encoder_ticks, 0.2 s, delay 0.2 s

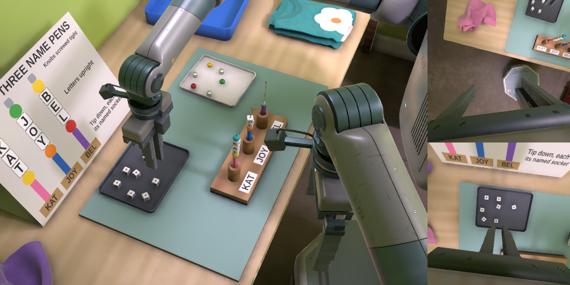R joints 101 10 -109 75 -74 77 -94, 675 -4 100, -2 -1 -100, -41 -91 1, 18. L joints 132 62 -94 133 127 -101 73, 364 300 332, 0 0 -100, 0 -100 0, 128. Torso joints 625. Base. Camera 513 771 1098, 2 -64 -77, -100 -3 0
3197,2157,807,2904,1203,2925,978,18,3548,2759,981,3560,3494,901,2884,128,625,0,0,2048

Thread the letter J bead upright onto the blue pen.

3121,2039,810,2655,1195,2929,885,18,3549,2757,982,3561,3496,902,2886,128,625,0,0,2048
